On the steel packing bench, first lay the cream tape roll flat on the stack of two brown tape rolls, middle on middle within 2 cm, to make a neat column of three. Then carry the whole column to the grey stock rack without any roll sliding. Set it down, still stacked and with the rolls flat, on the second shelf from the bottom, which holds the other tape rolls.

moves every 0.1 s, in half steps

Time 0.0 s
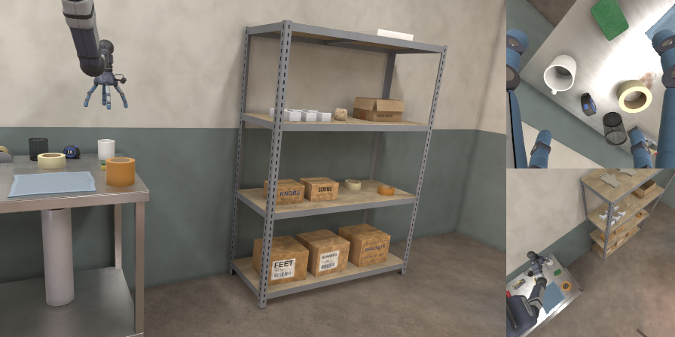C514 R333545687500600500411500454150t500414647i586500647m500586647r414500647e345502624

hold
Rt500498499i503500499m500503499r497500499
Rt500490495i510500495m500510495r490500495
Rt500481488i520500489m500520489r480500489
Rt500477483i524500484m500524484r476500484
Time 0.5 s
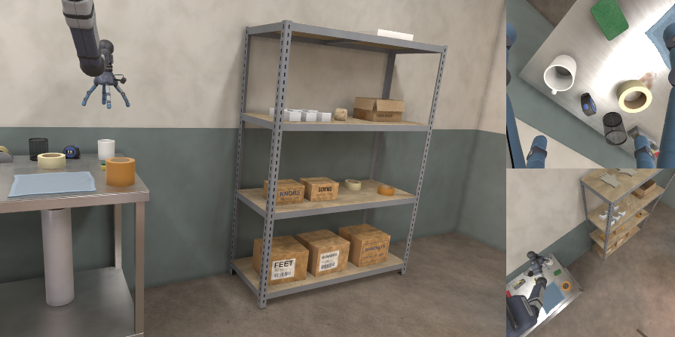C514 R333545687500600500411500454150t500401639i598500641m500598641r402500641e345502624

Rt500481485i520500486m500520486r480500486
Rt500490491
hold
Ri502500498m500502498r498500498
hold
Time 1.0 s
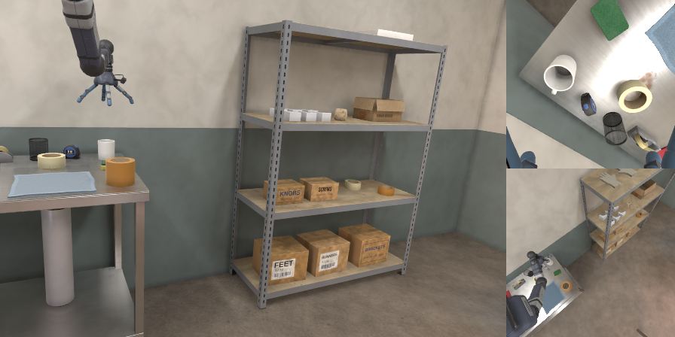C514 R333545687500600500411500454150t500387627i614500629m500614629r386500629e345502624

B499502499
B497509496
B495518491
B492526487
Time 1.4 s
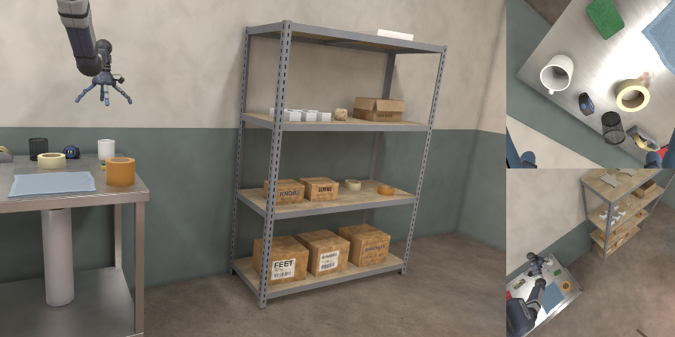C514 R331545684500600500410500456150t500387627i614500629m500614629r386500629e343502622

B490534483
B487542480
B486549476
B484555473
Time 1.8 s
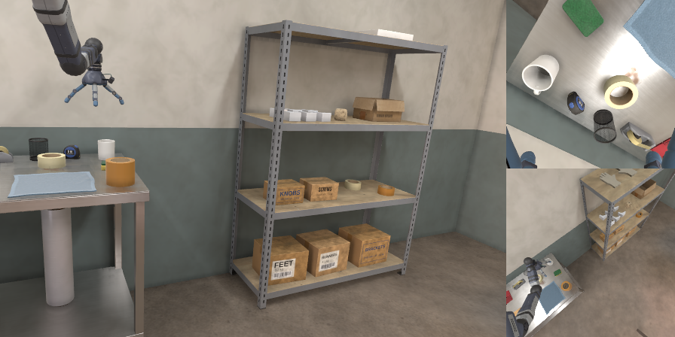C514 R324545672500600500408500462150t500387627i614500629m500614629r386500629e333502610

B483559471
B482562470
B482565468
B481567467
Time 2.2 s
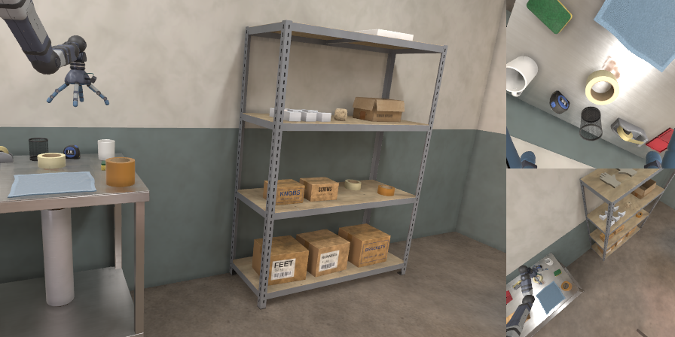C514 R313545655500600500404500471150t500387627i614500629m500614629r386500629e316502593

B481567467
B481565468
B482563469
B483560471
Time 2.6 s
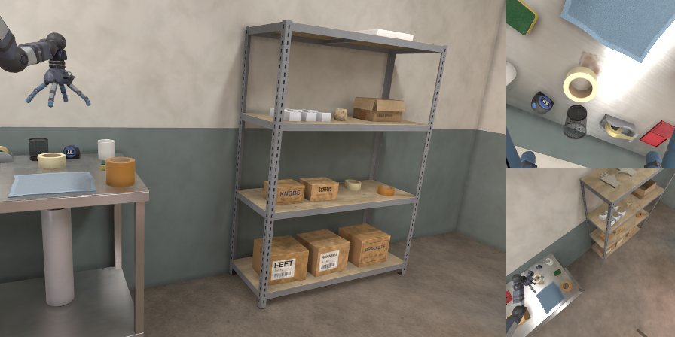C514 R300545639500600500402500480150t500387627i614500629m500614629r386500629e297502576

B484556473
B486550475
B487543478
B489536482
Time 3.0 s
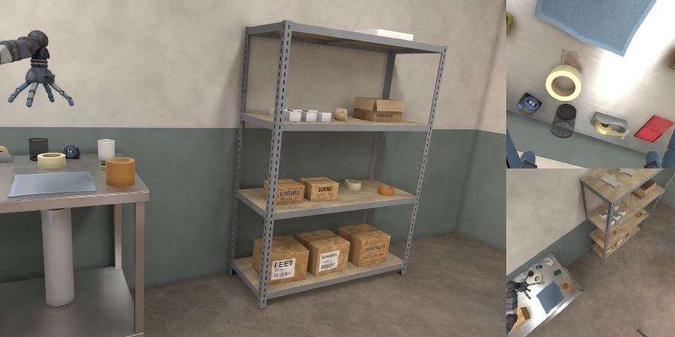C514 R289545628500600500401500487150t500387627i614500629m500614629r386500629e281502565

B491528487
B494520491
B497511494
hold
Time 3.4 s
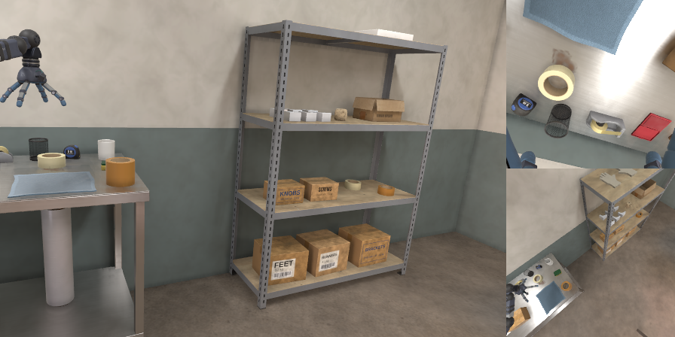C514 R285545624500600500401500490150t500387627i614500629m500614629r386500629e273502561

hold
hold
hold
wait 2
R500500500500502500500
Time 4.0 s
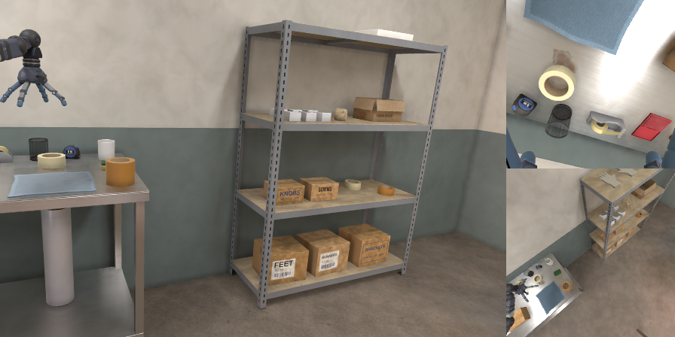C514 R286545624500600500401500490150t500387627i614500629m500614629r386500629e274502561

R500500502502506500500
R500500506502512500500
R499500508504518498500
R499500510506522498500
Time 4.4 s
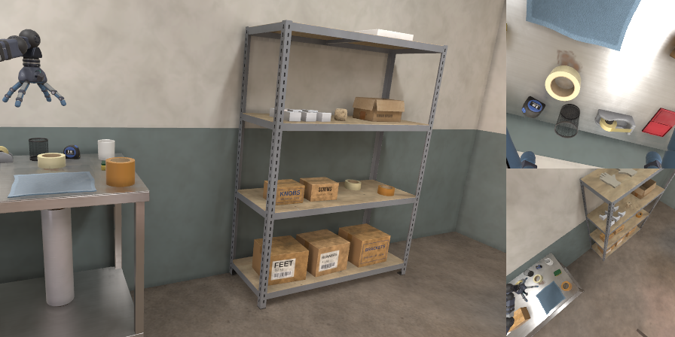C514 R286545625501600502400501498150t500387627i614500629m500614629r386500629e273502561

R499500510506526500500
R501500514506532500500
R501500516508538501500
R499500518510544501500
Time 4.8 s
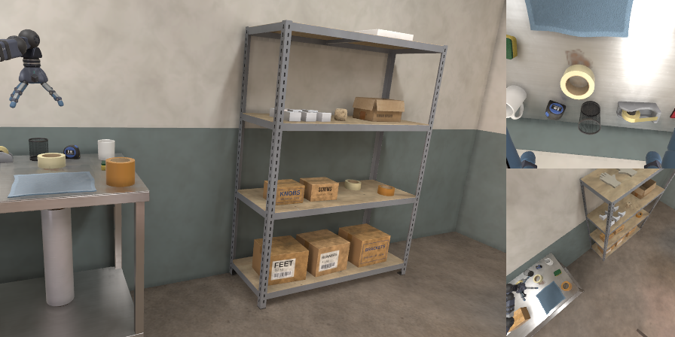C514 R286545629502600508404500526150t500387627i614500629m500614629r386500629e273502561

R498498520512548503500
R500498522512550505500
R500498522512554505500
R498496524513558507500
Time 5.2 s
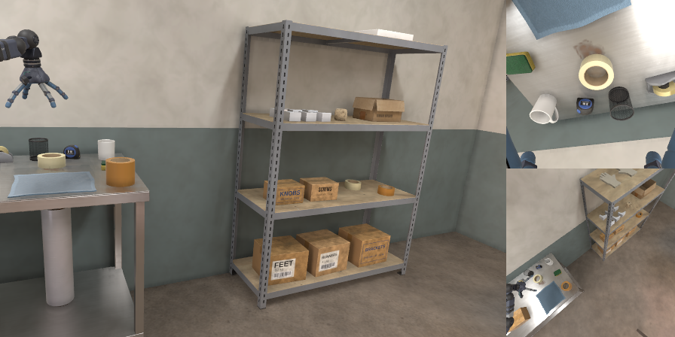C514 R285545634503599516421493561150t500387627i614500629m500614629r386500629e273502561

R498496526515562509500
R500496528517564511500
R500494528517566513500
R498492528519570515500
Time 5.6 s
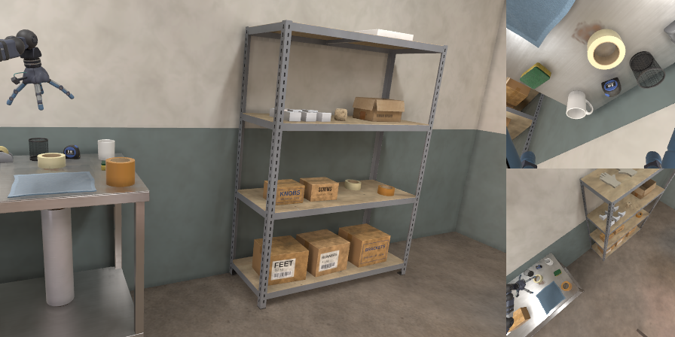C514 R285544640504596526461478589150t500387627i614500629m500614629r386500629e272502561

R498492528519570517500
R498492528520570522500
R498490530520572524500
R498488530520572526500
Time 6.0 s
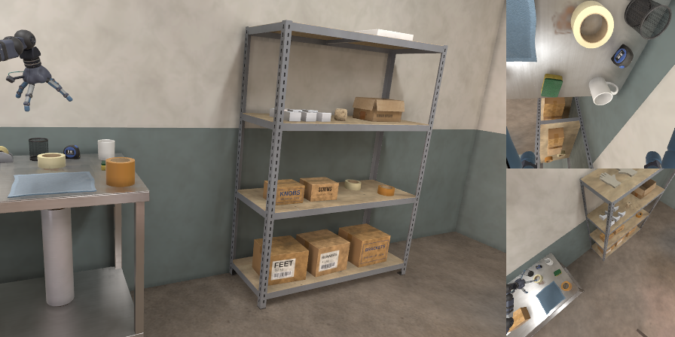C514 R285542646506593536509464593150t500387627i614500629m500614629r386500629e272503560

R498486532522572530500
R496486530524572532500
R494486528521568534500e496504496
R498484528521566534500e502502496
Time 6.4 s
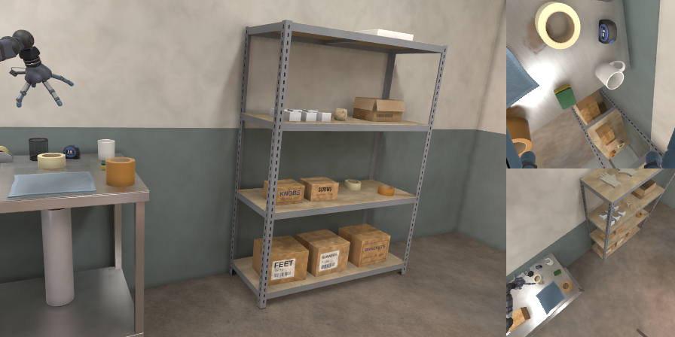C514 R284538654507587548568460562150t500387627i614500629m500614629r386500629e270503560

R498482528523566536500e500502496
R492484525523564538500e498504496
R494484526521560540500
R496484524521556540500
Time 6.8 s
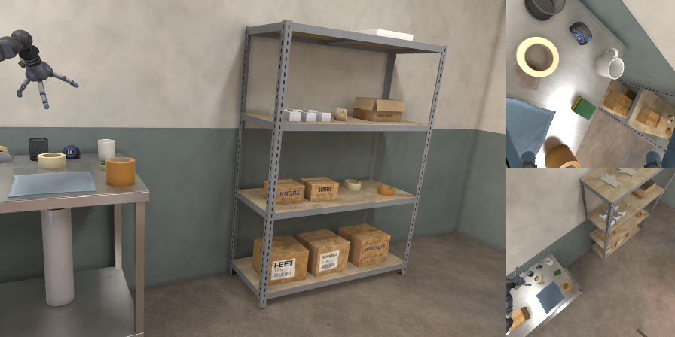C514 R283534660508581559596479517150t500387627i614500629m500614629r386500629e270503560

R496482522521554540500
R494484520519550540500
R494484520517546537500
R497484518517542537500
